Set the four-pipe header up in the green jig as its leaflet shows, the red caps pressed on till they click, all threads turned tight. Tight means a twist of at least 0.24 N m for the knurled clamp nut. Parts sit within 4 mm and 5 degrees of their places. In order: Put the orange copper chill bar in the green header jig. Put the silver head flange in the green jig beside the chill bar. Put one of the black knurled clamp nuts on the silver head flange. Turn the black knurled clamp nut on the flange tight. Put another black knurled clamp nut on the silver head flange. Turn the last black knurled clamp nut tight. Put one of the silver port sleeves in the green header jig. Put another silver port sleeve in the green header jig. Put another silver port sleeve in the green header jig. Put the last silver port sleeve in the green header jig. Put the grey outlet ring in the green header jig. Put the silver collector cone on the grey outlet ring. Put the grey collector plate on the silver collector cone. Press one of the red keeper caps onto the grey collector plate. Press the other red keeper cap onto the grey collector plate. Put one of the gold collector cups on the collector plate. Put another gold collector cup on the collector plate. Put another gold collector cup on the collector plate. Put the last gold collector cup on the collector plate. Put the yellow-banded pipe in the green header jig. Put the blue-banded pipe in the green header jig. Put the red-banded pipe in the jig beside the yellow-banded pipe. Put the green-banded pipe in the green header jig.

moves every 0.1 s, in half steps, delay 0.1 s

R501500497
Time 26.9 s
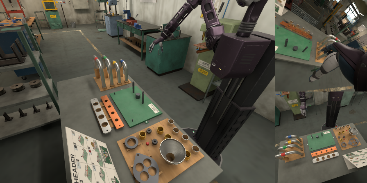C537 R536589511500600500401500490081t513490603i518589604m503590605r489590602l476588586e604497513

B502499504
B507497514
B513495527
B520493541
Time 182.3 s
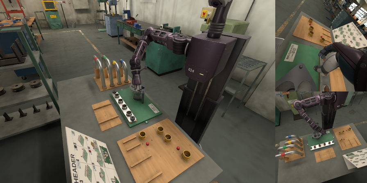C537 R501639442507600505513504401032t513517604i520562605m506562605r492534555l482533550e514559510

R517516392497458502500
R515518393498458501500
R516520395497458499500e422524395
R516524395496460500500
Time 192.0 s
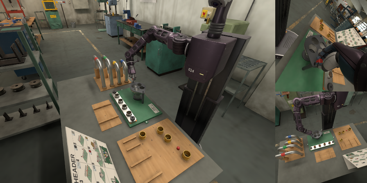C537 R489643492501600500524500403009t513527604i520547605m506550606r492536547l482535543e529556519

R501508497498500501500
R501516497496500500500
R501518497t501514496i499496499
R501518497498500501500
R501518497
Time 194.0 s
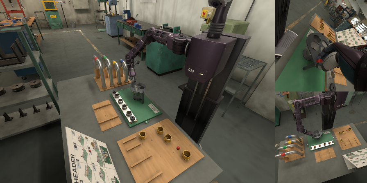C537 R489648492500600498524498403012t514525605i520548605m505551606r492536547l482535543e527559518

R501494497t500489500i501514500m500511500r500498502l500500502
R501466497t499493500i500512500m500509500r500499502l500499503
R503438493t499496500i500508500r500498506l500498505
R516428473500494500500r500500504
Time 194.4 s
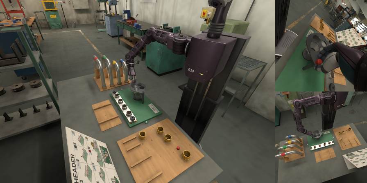C537 R488645492500600498524498403032t513517605i520561605m505561605r492535549l482534545e530556520

R530440443500486500500r500499503l500500503
R543464414500480500500r500500502l501500501
R549486398502478499500l501500501
R552504391499478498500r500500502
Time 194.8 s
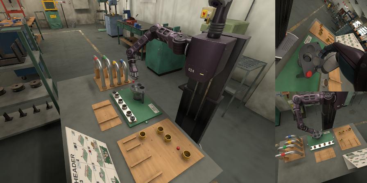C537 R495635480499600498533499405033t513517605i520562605m505562605r492534553l482533549e533552521

R554514390499476498500l500500501
R555522392500476500500
R555526392500478500500r500500501
R553528393500478500500
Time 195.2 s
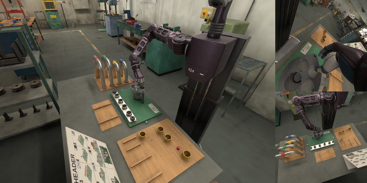C537 R505638460500600499547499412033t513517605i520562605m505562605r492534555l482533550e524553516

R551530394500478500500
R553530393500476500500
R555530392500478500500
R553528393500478500500
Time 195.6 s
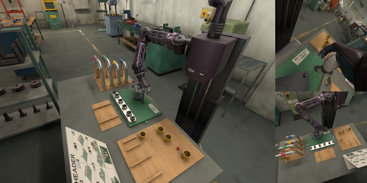C537 R515644439500600499560499420033t513517605i520562605m505562605r492534555l482533550e509561505

R553528393500478500500
R555530392500476500500e430558397
R556530394500478500500e438556383
R554530395500478500500
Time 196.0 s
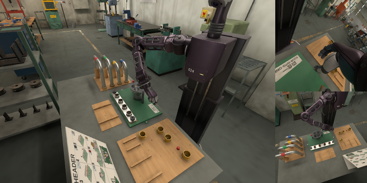C537 R526650418500600500572499430033t513517605i520562605m505562605r492534555l482533550e495573485

R552528396498478501500
R552528396498478501500
R554526395498478501500
R556528394500478500500
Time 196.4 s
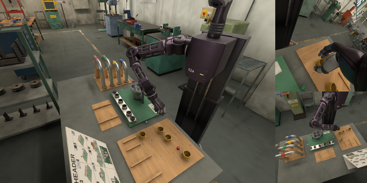C537 R536656398500600499581499442033t513517605i520562605m505562605r492534555l482533550e490584460

R554528395500478500500
R554528395500476500500
R554528395498476501500
R554530395498478501500e544528375
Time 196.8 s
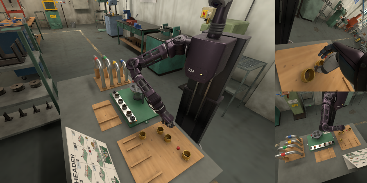C537 R546661378501600500589499455033t513517605i520562605m505562605r492534555l482533550e494592435

R554530398498478501500
R547530406500480500500
R541530422500482500500
R526520451
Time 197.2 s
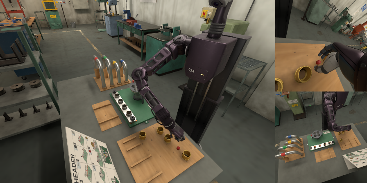C537 R556667358501600501595499469033t513517605i520562605m505562605r492534555l482533550e505598415

hold
hold
R499500503498500501500
R501500502
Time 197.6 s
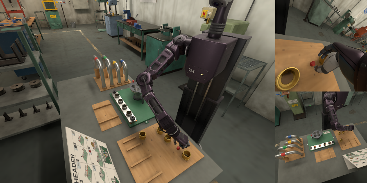C537 R558669354501600500596499472033t513517605i520562605m505562605r492534555l482533550e508599412

hold
R502512499
R502536499
R503550501t500505500i500496500m500495500
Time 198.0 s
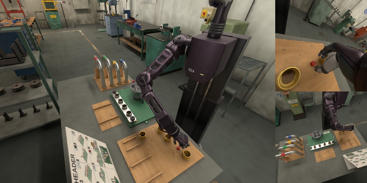C537 R558671354500600500596500472033t513517605i520562605m505562605r492534555l482533550e509600412

R503546501
R503530501t500505500i500496500m500495500
R503516501t500505500i500496500m500495500
Rt500504500i500496500m500495500
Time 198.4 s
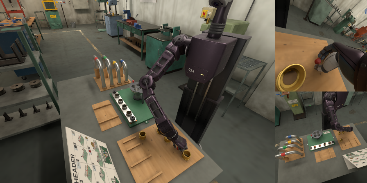C537 R558679354501600500596499472023t513522605i520557605m505557605r492534555l482533550e512605412

R500502500t500504500i500496500m500495500
Rt500505500i500496500m500494500
Ri500496500m500495500
Rt500501500i500496500m500499500
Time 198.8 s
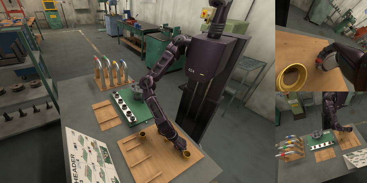C537 R558679354500600500596500472013t513526605i520553605m505551606r492534555l482533550e513605412

Rt500502499i500499500m500498499
Rt500509498i499498499m500496498r500500499
Rt501514496i499496498m500493497r500500497l500500498
Rt501513496l501500498
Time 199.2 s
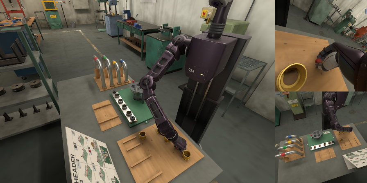C537 R558679354500600500596500472012t513527605i520552605m505550606r492534555l482533550e513605412

Ri499495498
R502490499t500510497r500500498l501500498
R502474499r500500498
R496456512501502502500r500500498l500500498e467468507
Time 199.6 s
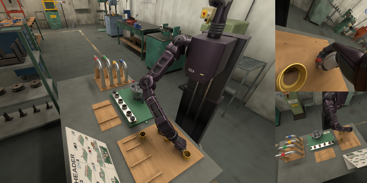C537 R558678354500600500596500472011t513528604i520552605m506550606r492534552l483533547e512604412

R485442533500506500500r500500498l500500498
R473438558500512500500t500511496m499493497r499500498
R463444580500514500500t501513496i499494499r499500498l500500498
R457454593500514500500t501514495i499493498m499492496r500501498l500501498
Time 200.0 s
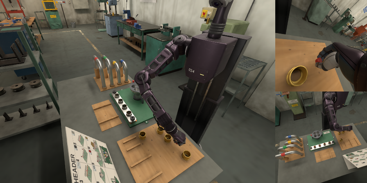C537 R554667362500600499594500467011t513528604i519552605m505550606r492534549l482533545e500596422

R455460597500514500500t501515495i499492498
R456468599502514499500r500501499e457462608
R453472601502514499500r499501499l500501499e466460611
R453474601502514499500e477460614
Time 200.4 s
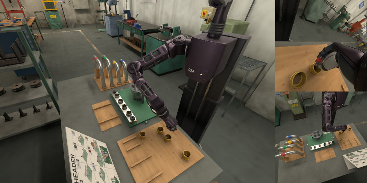C537 R545660381500600499591500458010t513528604i520551605m504549605r492535548l482534543e491588443

R453476601502514499500
R454476600502514499500
R454476600503514501500
R453476598501514502500
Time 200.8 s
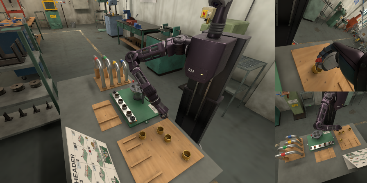C537 R535655401500600499586499449010t513528604i520551605m504549605r491535547l482535543e490580467

R453476598500514500500
R453476598500514500500
R452476599502514499500
R453476598502514499500
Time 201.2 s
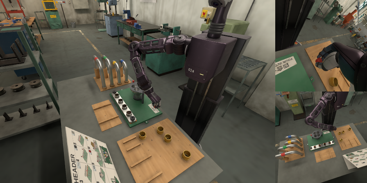C537 R525650420500600499581500441010t513528604i520551605m504549605r491535547l482535543e497571490

R453478598502516499500t499514495r500501500
R453480601503516501500
R452482599501514502500
R454484595500512500500
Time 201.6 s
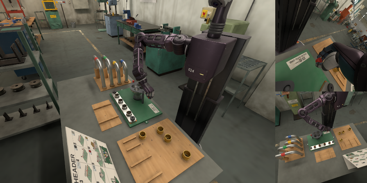C537 R516646440500600500574500433010t513528604i520551605m504549605r491536547l482535543e510561506

R459488585500512500500
R471494559500510500500e533484526
R485498528t500512496i499494498m501494498e517496513
Rt500510497i499495498m501495498e504502507
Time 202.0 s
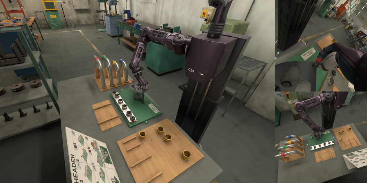C537 R509644455500600499569499428010t512528604i520551605m504549605r491536547l482535543e517557512

R499500498503500501500
hold
hold
R499504498501500497500
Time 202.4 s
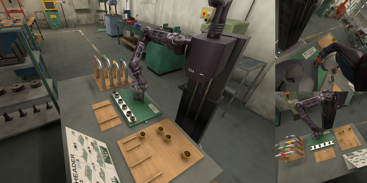C537 R508644455500600500569500427011t512528604i520551605m506550606r491536547l482535543e517557512

R498508497502500496500
R497514495502500496500
R500516496
R501518497
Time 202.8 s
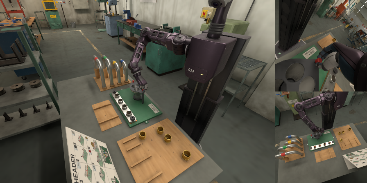C537 R508646455502600501569499427011t512528604i520551605m506550606r491536547l482535543e515558510

R502518499
R502518499
R500514500
R500514500t501512496m499494498
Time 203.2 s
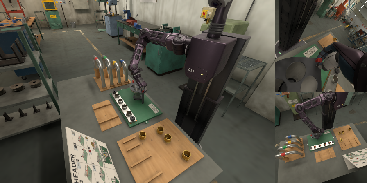C537 R508649455502600501569499427010t512527604i520551605m506549605r491536547l482535543e513559509

R499512498t502514496i499494498m499493498
R499502498t502515495m499492497
R499494498
R499492498
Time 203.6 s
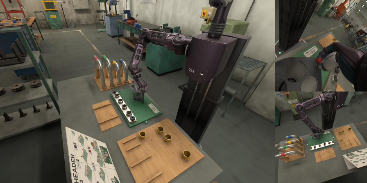C537 R508649455502600501569499427010t512528604i520551605m505549605r491536547l482535543e514559509

Ri499493498
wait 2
R501498497t500508498i499496499m500496498
R501500497t500501500i499500500m500499500
Rt500498500i500502500m500502500
Rt500496500i500504500m500504500
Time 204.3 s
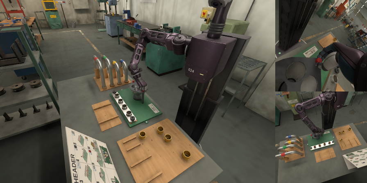C537 R508648455502600501569499427013t513526605i519553605m505550606r491536547l482535543e514559510

Rt500490500i500511500m500513500r500500501l500500501
R502494499i500509500m500511500r500500503l500498504
R502466499t500494500i500505500r500498505l500499504
R500438493t500497500i500502500m500503499r500499503
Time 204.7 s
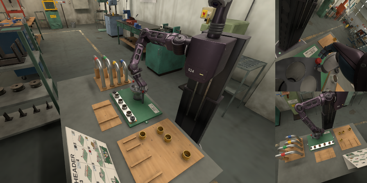C537 R508646455502600501569499427032t513517605i520562605m505562606r491535550l482533546e515558510

R499434465t500488500i500511500m500511499r500498503l501499502
R499452434r500499503l501499503
R497486405
R495514387m500503500
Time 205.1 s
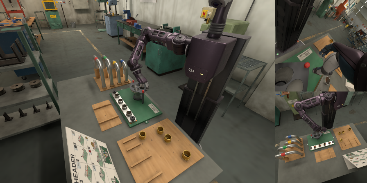C537 R507637445502600501569500427053t512507605i520572605m505572605r491534554l482532549e513558509

R496534382r500500502l500500501
R497540386498500501500r500500501e428542416
R499544387
R498546388499500503500
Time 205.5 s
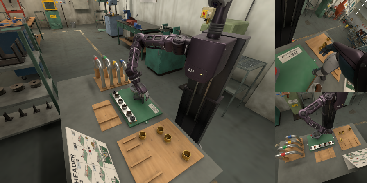C537 R506644423502600501569499428055t512505605i520573605m505573605r491534555l482532550e499567493

R499550390
R499550390499500503500
R498552392
R498552392
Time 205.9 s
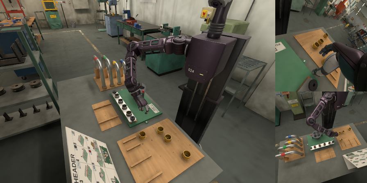C537 R506654401501600501569500428055t513505605i520573605m505573605r491534555l482532550e490576472

R498552392
R499552394
R499550401498500504500
R499544420e511534417
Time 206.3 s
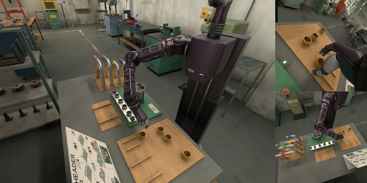C537 R505664381501600501569500428055t513505605i520573605m505573605r491534555l482532550e490586451

R500526451
hold
hold
hold
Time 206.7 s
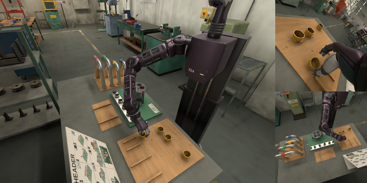C537 R505667374500600500569500428055t513505605i520573605m505573605r491534555l482532550e491588445

hold
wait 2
R501500502
hold
hold
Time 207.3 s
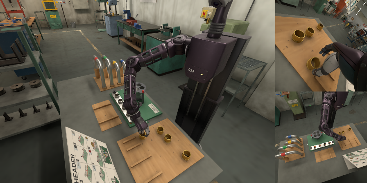C537 R505667375500600500569500428055t513505605i520573605m505573605r491534555l482532550e491588445

hold
R503518498
R503534498t500504500i500495500m500495500
R502538499
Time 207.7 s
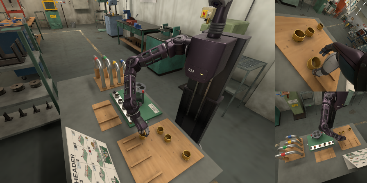C537 R505670375500600500569500428055t513505605i520573605m505573605r491534555l482532550e492590444

R502526499t500504500i500495500m500495500
R503516501t500504500i500495500m500495500
R503508501t500504500i500495500m500495500
Rt500504500i500495500m500495500
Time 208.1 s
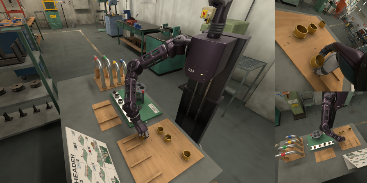C537 R505675375500600500569500428043t513510605i520566605m505566605r491534555l482532550e493593443

Rt500504500i500495500m500501500
R502500499t500504500i500495500
Rt500502500i500499500m500499500
Rt500506499i500497499m500495499r500500499l500501499
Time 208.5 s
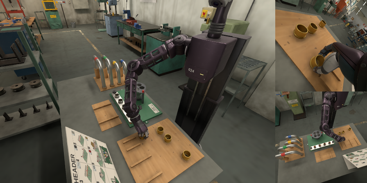C537 R505675375500600500569500428039t513513605i520562606m505566605r491534555l482532550e493593443

Rt501511498i499495499m500493499r500500497l501500498
hold
Rt500509498l501501498
Rt500508499r500500498l501500498
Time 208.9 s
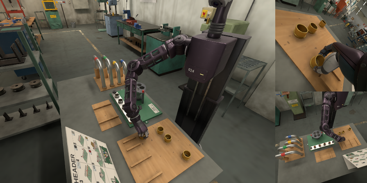C537 R505675375500600500569500428036t513514604i520562605m505563605r492534553l482533547e493593443

R502496499r500500498
R502482499r500500498l500500498
R502464503500502500500
R501442521500508500500r500500498l500500498
R499430543499518503500e473438562
